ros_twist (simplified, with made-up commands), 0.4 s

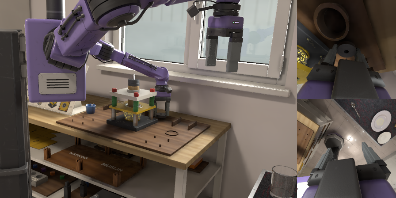R 452 -399 419, 0 0 -100, 0 -100 0, 94. L 595 367 44, -2 -17 -98, 100 -9 -1, 57. Base. Camera 18 -1089 515, 32 92 -24, 95 -31 4

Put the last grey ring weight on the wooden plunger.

right_twist: {linear: {x: 0.000, y: 0.000, z: 0.000}, angular: {x: 0.00, y: 0.00, z: 0.00}}
right_gripper: {position: 0.094}
left_twist: {linear: {x: -0.045, y: -0.009, z: 0.236}, angular: {x: 0.00, y: 0.00, z: -0.38}}
left_gripper: {position: 0.047}
cmd_vel: {linear: {x: 0.000, y: 0.000}, angular: {z: 0.000}}
